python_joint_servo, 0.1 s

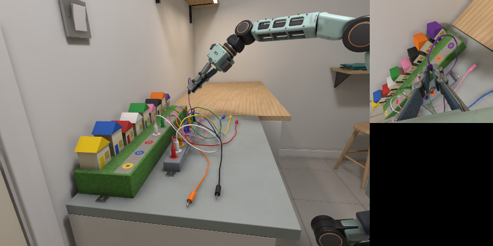R joints 20 27 -11 64 38 55 -9, 715 -217 166, 72 10 -69, -33 -82 -46, 10. Torso joints 44. Base. Camera 559 659 303, 21 -93 -31, -98 -21 -5
arm.servo_j([0.349, 0.467, -0.194, 1.113, 0.664, 0.956, -0.155])
arm.gripper.move(0.010)
torso.move(0.044)
base.move(0.000, 0.000, 0.000)

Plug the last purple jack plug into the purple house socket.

arm.servo_j([0.469, 0.632, -0.121, 0.878, 0.728, 1.009, -0.429])
arm.gripper.move(0.000)
